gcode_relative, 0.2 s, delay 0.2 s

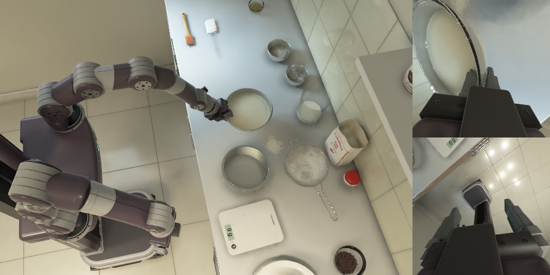R 355 -299 1261, 0 0 -100, -38 -92 0, 94. L 664 181 988, 58 -1 -82, -82 2 -58, 21. Camera 445 -510 2351, 7 41 -91, 98 -20 -1

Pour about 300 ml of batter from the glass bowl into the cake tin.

T1 G91 G1 X0.4 Y-0.1 Z-0.1
T2 G91 G1 X0.0 Y0.0 Z0.0 A0.0 B0.0 C0.0 S12.6
